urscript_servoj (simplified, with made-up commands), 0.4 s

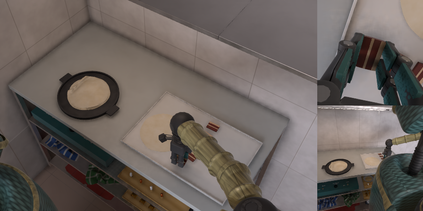R joints 123 50 48 118 -78 -67 -37, 646 -242 58, 0 0 -100, 100 9 0, 31. Torso joints 553. Camera -17 -600 1340, 51 35 -78, 55 -83 -1
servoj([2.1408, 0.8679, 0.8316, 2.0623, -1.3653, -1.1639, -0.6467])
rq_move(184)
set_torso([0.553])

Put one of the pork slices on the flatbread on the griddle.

servoj([2.1433, 0.8576, 0.8400, 2.0597, -1.3544, -1.1686, -0.6414])
rq_move(188)
